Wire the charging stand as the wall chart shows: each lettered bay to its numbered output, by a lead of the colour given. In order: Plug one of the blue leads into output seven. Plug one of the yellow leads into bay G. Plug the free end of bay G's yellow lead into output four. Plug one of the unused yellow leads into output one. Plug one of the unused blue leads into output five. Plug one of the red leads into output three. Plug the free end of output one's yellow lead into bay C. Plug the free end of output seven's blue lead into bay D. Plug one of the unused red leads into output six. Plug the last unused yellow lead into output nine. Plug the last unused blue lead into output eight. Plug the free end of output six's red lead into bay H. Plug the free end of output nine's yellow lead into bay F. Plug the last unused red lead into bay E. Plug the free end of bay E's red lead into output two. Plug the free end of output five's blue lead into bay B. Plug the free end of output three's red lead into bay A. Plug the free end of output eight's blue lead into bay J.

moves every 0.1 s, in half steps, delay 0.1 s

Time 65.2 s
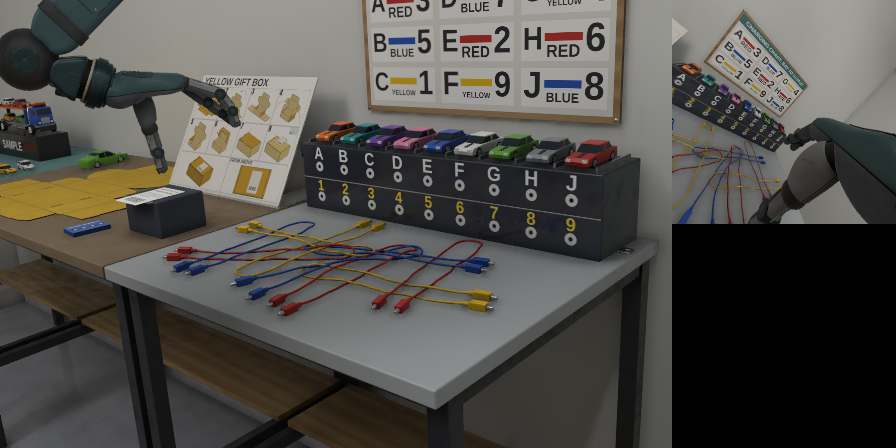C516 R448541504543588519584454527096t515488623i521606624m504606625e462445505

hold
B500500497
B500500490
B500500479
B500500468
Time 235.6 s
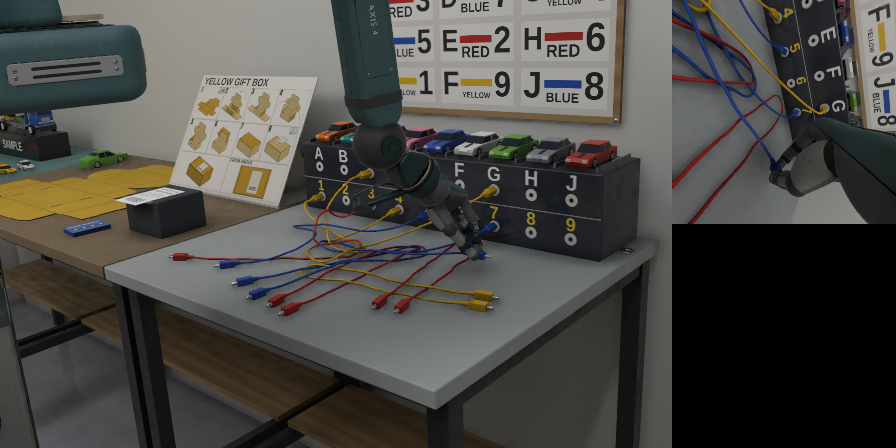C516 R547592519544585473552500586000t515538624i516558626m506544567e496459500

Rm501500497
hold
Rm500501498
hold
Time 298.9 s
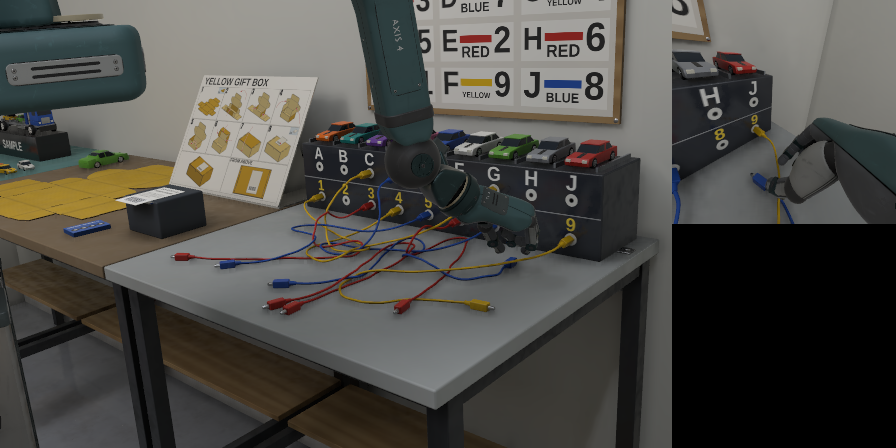C516 R561591517521582554594500465012t515528624i515566625m507544574e501465489

R501528523500496500500
R500528510
R500526503
R500518500
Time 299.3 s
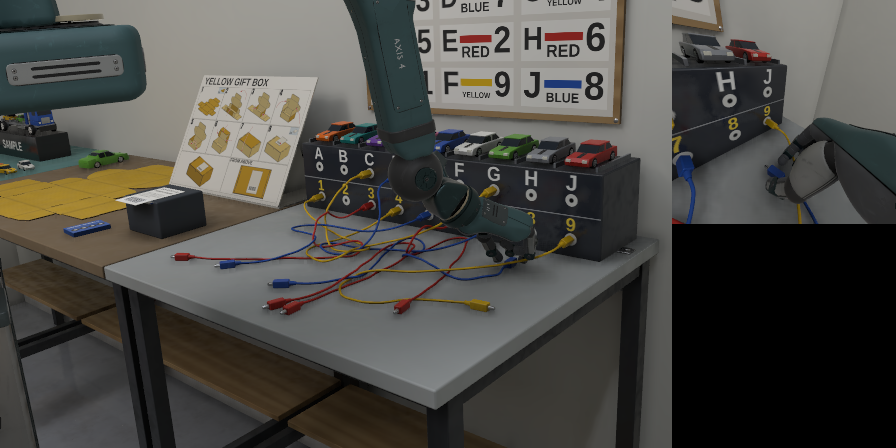C516 R561597521519582554594500467012t515528624i515566625m507544574e500471492

hold
hold
Rt498504500i500496500
Ri500495500
Rt498505500
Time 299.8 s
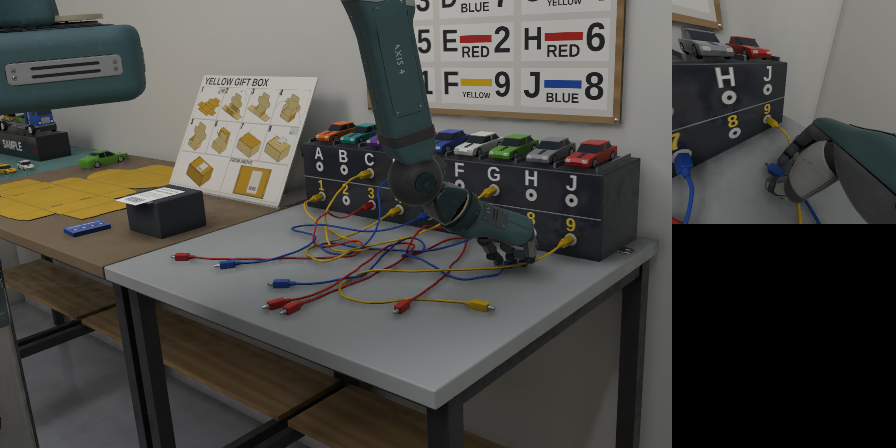C516 R561598521520582554594499467011t516528625i515565625m507544574e500472492

Rt499506500i501494500
Rt499506500i501494500
R500508500t498506500i500494500
Rt498507499i500493499
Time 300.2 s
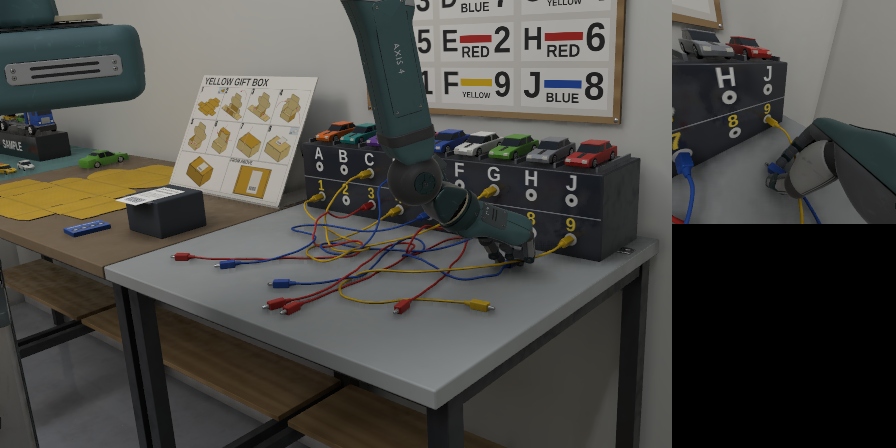C516 R561598521519582554594500467005t517532625i516560626m507544574e500472492

Rt498506498
Rt499516494i502486494m500500498
Rt500524490i504477489m500500497
Rt501527488i505474487m500500497
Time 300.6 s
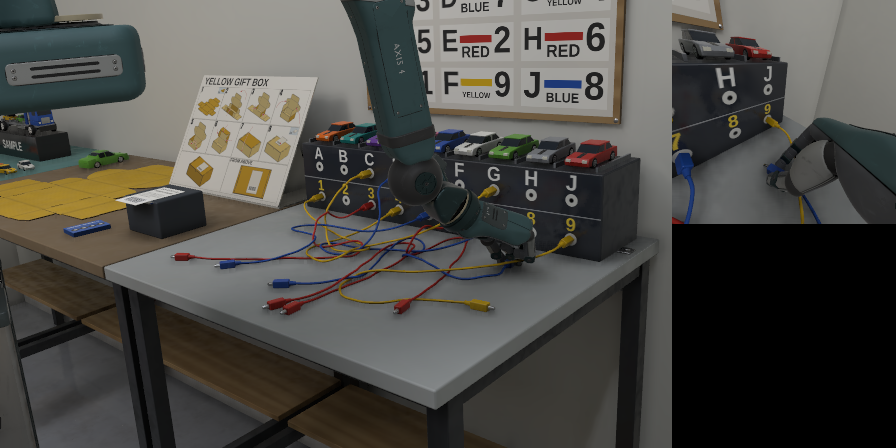C516 R561598521520582555594500467002t517534625i516557626m507544574e500473492

Rt501526489m500500497
Rm500500497
R500490500m500500497
R500470500
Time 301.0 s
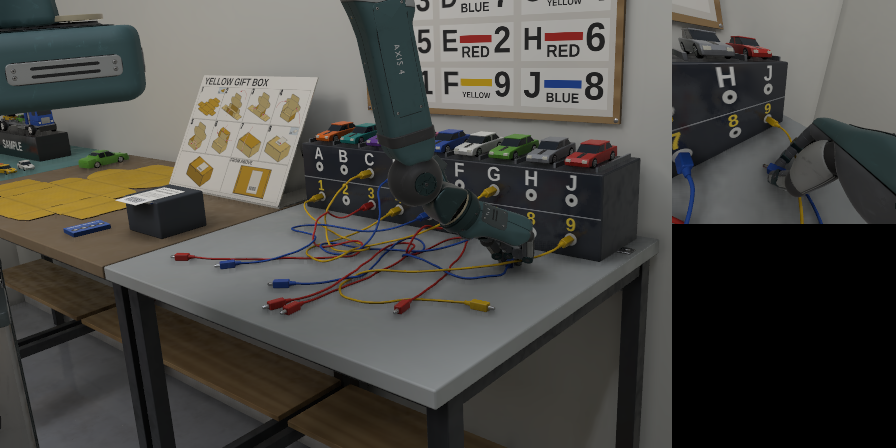C516 R561598521519582555594500467000t517536624i517557626m507544570e500473492

R506448512500498500500t502523491i504477489m500500497
R507442522500496500500t502515495i502484494m500500497
R505460521t502511497i502487496m500500497
R502484511m500500497
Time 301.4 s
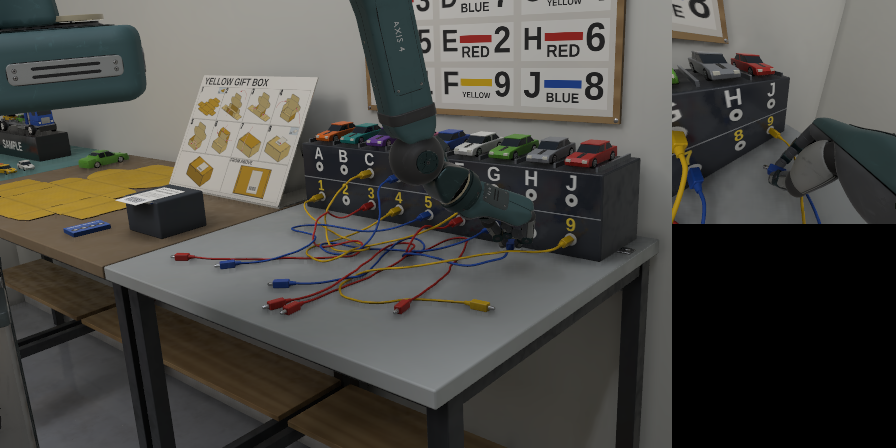C516 R562590523519582555595500468000t516536624i516557626m507544567e499465493

Rt502512496i502487495
Rm500501498
hold
hold
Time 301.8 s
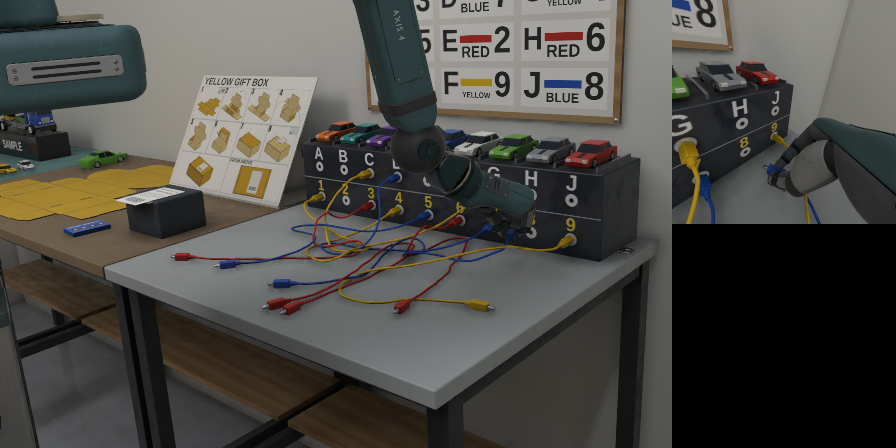C516 R562588525518582555595500469000t516535625i516557626m507544564e499463493

R500502500500502503500
R500504503508510513500
R501508506517520521500
R503508510522528528500
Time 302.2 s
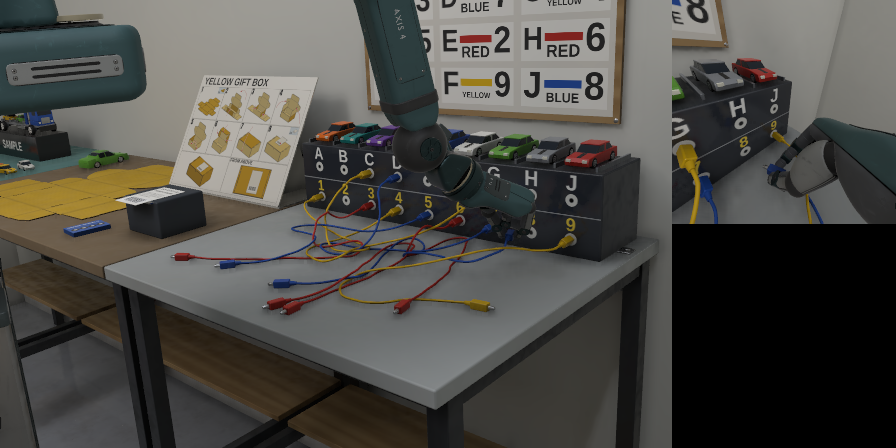C516 R562588525516580557593507464001t516535625i516557626m507545563e499463493

R504510508521530529500
R507508507518530530500t502514495i502487495
R509508509517530529500t503513496i502488496
R512508514514526525500t503512496
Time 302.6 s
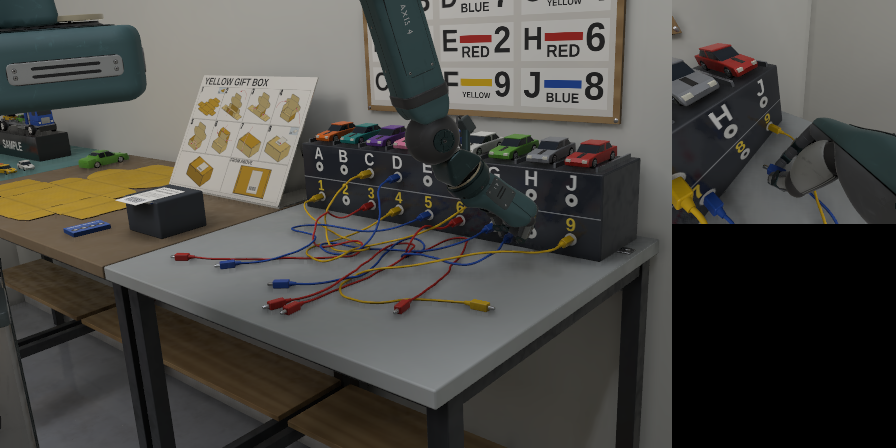C516 R563590527513575565582528450001t516535624i516557626m507545563e499463494

R517510517512520518500
R522512521506510509500
R522510521502502504500
R514506515
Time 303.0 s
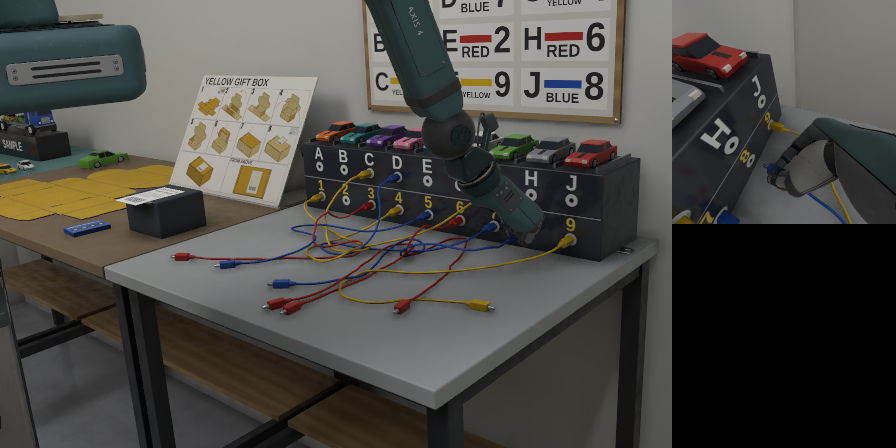C516 R567592532513571569570543442001t517536624i516557626m507545563e499466496

hold
hold
hold
hold
R503502502500496493500
